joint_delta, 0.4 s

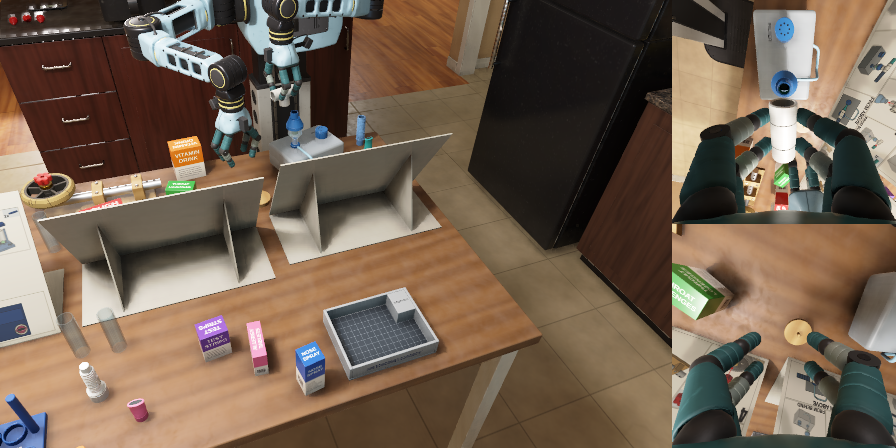R joints 85 60 -86 94 -93 90 102, 504 -322 1012, 1 0 -100, -36 93 0, 47, tips 19 -31 131, 19 32 131, -19 31 131, -19 -32 131. L joints 101 -18 -83 57 -84 99 89, 420 -163 1122, 0 0 -100, 97 23 0, 22, tips 19 18 130, 19 -20 131, -19 -19 131, -19 19 130. Torso joints 755. Base. Camera 1576 -543 1731, -68 32 -66, 40 91 3

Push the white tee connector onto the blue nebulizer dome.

R500501500501500500500499i500500500m500500500r500499500 L495498496503497492505485t500480491i500533482m500533482r500468483 B500500500
